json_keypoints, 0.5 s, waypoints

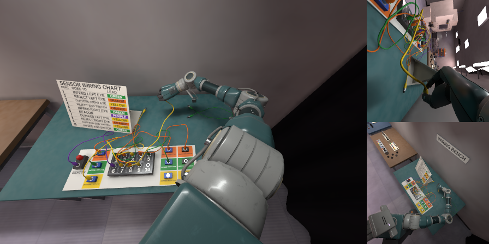R 542 -424 164, 73 5 -68, 9 98 17, 3, tips 13 33 124, 16 57 126, 7 45 63, -10 43 56, -22 42 51. Base. Head -53 55. Camera 98 -65 705, 35 -45 -82, -80 -61 0
{"arm": {"points": [454.4, -430.2, 245.9, 541.4, -435.5, 162.6, 543.4, -413.3, 166.4], "thumb": [13.3, 33.3, 124.2], "index": [15.8, 56.8, 126.1], "middle": [6.6, 45.0, 62.8], "ring": [-10.4, 42.9, 55.6], "little": [-22.0, 41.7, 50.6]}, "base": [0.0, 0.0, 0.000], "head": [-0.919, 0.957]}

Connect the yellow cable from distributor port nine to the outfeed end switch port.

{"arm": {"points": [436.5, -398.1, 325.0, 508.4, -419.7, 230.9, 513.2, -400.3, 232.1], "thumb": [16.0, 46.4, 120.2], "index": [18.1, 42.8, 121.3], "middle": [6.6, 44.5, 62.7], "ring": [-10.7, 42.7, 55.7], "little": [-21.3, 40.9, 51.2]}, "base": [0.0, 0.1, 0.000], "head": [-0.919, 0.955]}
